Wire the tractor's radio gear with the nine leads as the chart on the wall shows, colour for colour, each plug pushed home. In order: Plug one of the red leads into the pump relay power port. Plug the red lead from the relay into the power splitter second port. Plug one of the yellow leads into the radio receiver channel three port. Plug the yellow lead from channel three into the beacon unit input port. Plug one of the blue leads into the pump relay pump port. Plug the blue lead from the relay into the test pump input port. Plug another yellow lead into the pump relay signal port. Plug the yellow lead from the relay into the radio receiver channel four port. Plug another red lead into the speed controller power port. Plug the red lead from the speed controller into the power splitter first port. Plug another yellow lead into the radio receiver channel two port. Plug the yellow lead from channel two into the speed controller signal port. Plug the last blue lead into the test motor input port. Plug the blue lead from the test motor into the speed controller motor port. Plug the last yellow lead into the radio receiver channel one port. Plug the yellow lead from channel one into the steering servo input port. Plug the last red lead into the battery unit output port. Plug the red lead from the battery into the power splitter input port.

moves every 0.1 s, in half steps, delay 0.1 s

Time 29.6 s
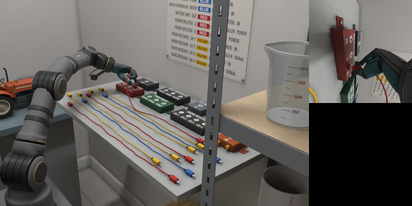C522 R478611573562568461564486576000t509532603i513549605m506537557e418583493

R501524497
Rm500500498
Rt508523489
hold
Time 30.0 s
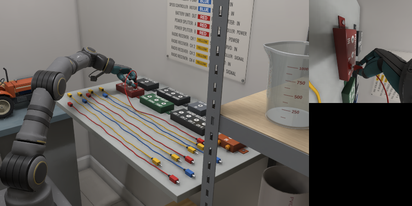C522 R478612573562568461564485576000t507533603i513550606m506537554e417583493

Ri506472486m500501499
hold
hold
R499518498
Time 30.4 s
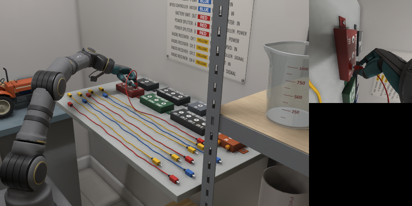C522 R478612573562568461564485576000t506534602i513550606m506538553e417583493

R497518499
R494518499
R493516500
R493516500
R494510499
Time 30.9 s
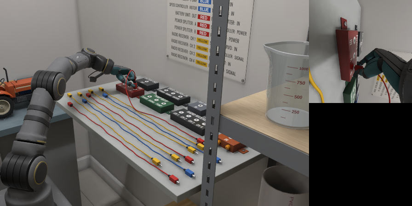C522 R477613573562568461564486576000t506534602i513551606m506538553e417583493

R494510499
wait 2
R499504498498500501500t505511496i503484494
R503500498500500500500t500499500i500499500
Ri500501500
R503500498t500498500i499501500
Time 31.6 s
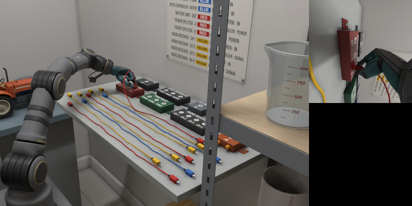C522 R477613573562568461564485576000t505533602i513553607m506538553e417583493

Rt501498500i500501500
R502498499t501498500i500502499
R498488501t503493501i500504499m500500502
R494474502t504494502i500503499m500498504
R492452498t505494502i500501500m500499506
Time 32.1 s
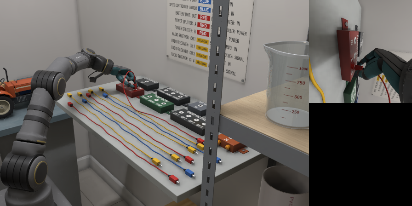C522 R477612573562568461564486576006t507528603i513556606m506538554e417583493

R492436488498500501500t504497501i500499500m500500503
R507434467i500498500m500500502
R526442440498500504500m499500502
R548458409498500504500t501499500
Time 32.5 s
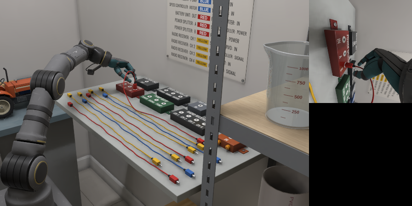C522 R476602570562568460564486576009t512524604i513556606m506537558e417580489

R563474385496500505500
R575486365m500500502
R582494355496500505500
R586498351m500500502
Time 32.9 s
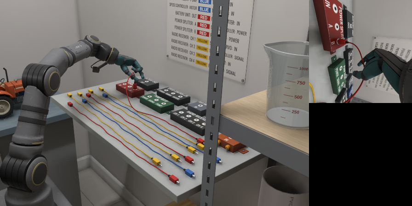C522 R487598551561568459564489576010t512523604i513556606m505536561e416570472

R586500351496500505500
R586500351496500505500
R586500351
R587500352498500504500
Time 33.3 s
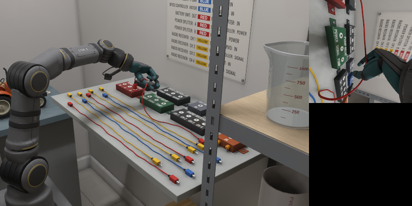C522 R502598525559569458563493577010t512523604i513555606m505536562e413567458

R587502352498500504500
R589508354496500505500
R590518356496500505500
R583536364
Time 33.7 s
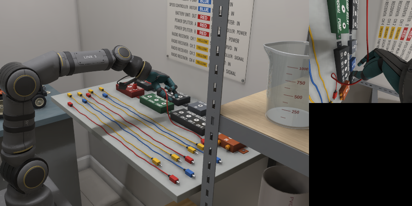C522 R517599499557570457563495577010t512523604i513555606m505536562e412566453

R576554379498500504500
R561568400498500504500
R548578423498500504500
R531574449497500502500
